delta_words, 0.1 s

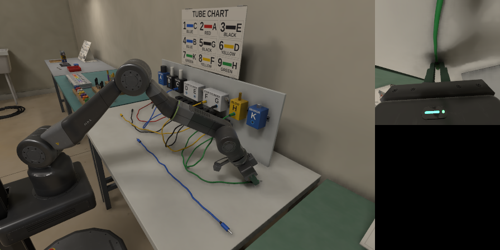R 267 546 620, 57 82 7, -12 0 99, 12. Base. Camera 1422, 1 45 89, 100 -1 0

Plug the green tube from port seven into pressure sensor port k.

R up 4 tipaway 0 close 12 B500500500
